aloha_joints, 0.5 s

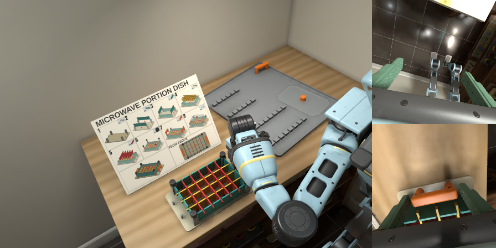R joints 111 -19 79 135 -89 -102 72, 296 -455 42, 0 0 -100, 11 99 0, 90. L joints 155 46 -90 117 -57 101 -106, 387 193 248, 0 0 -100, 0 -100 0, 110. Torso joints 356. Base. Camera 736 -4 905, -35 -62 -70, -80 59 -13
[2.710, 0.811, -1.568, 2.040, -0.991, 1.763, -1.854, 1.00, 1.932, -0.337, 1.380, 2.349, -1.549, -1.783, 1.253, 0.82, 0.356, 0.000, 0.000, 0.000]

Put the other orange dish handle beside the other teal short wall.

[2.711, 0.811, -1.568, 2.041, -0.991, 1.763, -1.854, 1.00, 1.995, -0.309, 1.302, 2.341, -1.662, -1.816, 1.219, 0.82, 0.357, 0.000, 0.000, 0.000]
